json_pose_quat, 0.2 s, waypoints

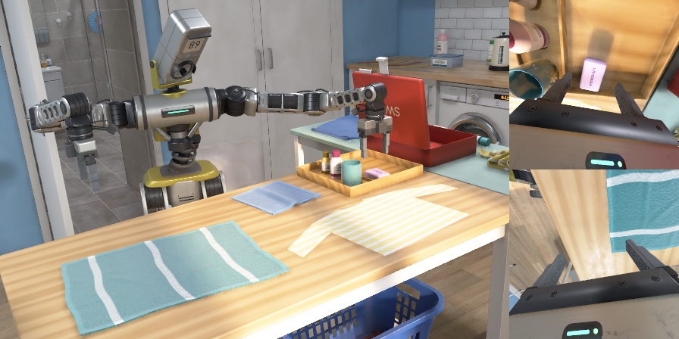R 521 -308 201, 0 0 -100, 96 28 0, 110. L 377 625 102, -1 -1 -100, -16 99 0, 79. Base. Camera 1960 -198 650, -92 23 -32, 26 96 -7
{"right": {"position": [0.521, -0.308, 0.201], "rotation": [0.000, 0.601, 0.799, 0.002], "gripper": 0.110}, "left": {"position": [0.377, 0.625, 0.102], "rotation": [0.006, 0.078, -0.997, 0.003], "gripper": 0.079}, "base": [0.000, 0.000, 0.000]}

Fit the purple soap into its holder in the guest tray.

{"left": {"position": [0.377, 0.625, 0.096], "rotation": [0.006, 0.079, -0.997, 0.002]}}
